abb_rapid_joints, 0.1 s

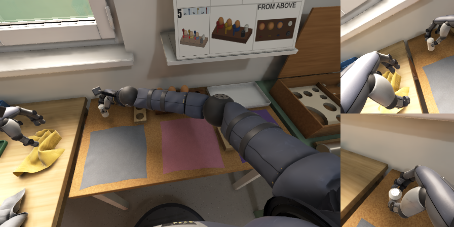R joints 66 -1 -86 63 -140 32 -98, 614 215 87, -4 62 -79, 98 17 8, 23, tips 15 26 124, 24 64 125, 6 64 125, -10 43 56, -22 42 51. L joints 79 95 -80 133 65 -58 59, 430 350 213, 3 -17 -98, -98 -17 0, 65, tips 15 -7 124, 24 -87 125, 6 -87 125, -10 -40 66, -21 -39 59. Torso joints 665. Base. Head -10 52. Camera 124 -13 609, 61 -11 -79, -17 -98 0
T_ROB_R: MoveAbsJ [65.7,-0.6,-85.8,62.6,-140.1,32.3,-98.3], vmax, fine, tool0;
T_ROB_R: g_MoveTo 23.3;
T_ROB_R: Set_thumb [15.4,25.6,124.2];
T_ROB_R: Set_index [23.6,63.6,125.1];
T_ROB_R: Set_middle [5.6,64.1,125.0];
T_ROB_R: Set_ring [-10.0,43.3,55.7];
T_ROB_R: Set_little [-21.9,42.0,50.9];
T_ROB_L: MoveAbsJ [79.1,95.0,-80.3,133.0,65.3,-58.2,58.9], vmax, fine, tool0;
T_ROB_L: g_MoveTo 65.3;
T_ROB_L: Set_thumb [15.2,-6.6,124.4];
T_ROB_L: Set_index [23.5,-86.9,125.3];
T_ROB_L: Set_middle [5.9,-86.8,125.3];
T_ROB_L: Set_ring [-9.8,-40.0,65.8];
T_ROB_L: Set_little [-21.0,-38.7,59.3];
Set_torso [665.0];
Set_base [0.0,0.0,0.0];
Set_head [-10.0,52.0];

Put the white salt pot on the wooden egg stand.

T_ROB_R: MoveAbsJ [65.1,6.2,-85.1,72.5,-142.1,35.0,-96.1], vmax, fine, tool0;
T_ROB_R: g_MoveTo 8.3;
T_ROB_R: Set_thumb [16.3,40.3,120.4];
T_ROB_R: Set_index [22.7,57.7,123.3];
T_ROB_R: Set_middle [5.5,57.4,122.4];
T_ROB_R: Set_ring [-10.1,43.6,55.4];
T_ROB_R: Set_little [-21.2,41.2,51.2];
T_ROB_L: MoveAbsJ [79.1,95.0,-80.3,133.0,65.2,-58.2,58.9], vmax, fine, tool0;
T_ROB_L: g_MoveTo 65.6;
T_ROB_L: Set_thumb [15.3,-5.9,124.7];
T_ROB_L: Set_index [23.5,-86.6,125.2];
T_ROB_L: Set_middle [5.9,-86.9,125.4];
T_ROB_L: Set_ring [-9.9,-40.1,65.8];
T_ROB_L: Set_little [-20.7,-38.7,59.3];
